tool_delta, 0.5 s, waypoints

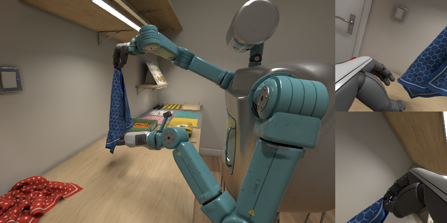R -219 -28 757, -43 80 42, -58 -60 56, 0, tips 16 41 122, 21 55 125, 4 56 124. L -136 256 615, -31 44 84, 94 5 32, 47, tips 15 -16 124, 21 -78 125, 4 -78 125. Base. Camera 1220, 0 22 98, 100 -1 0

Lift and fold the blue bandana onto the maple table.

R513511508498494509500t501507497i499494498m500499500 L506519511519500490499t499500500i500500500 B500500500
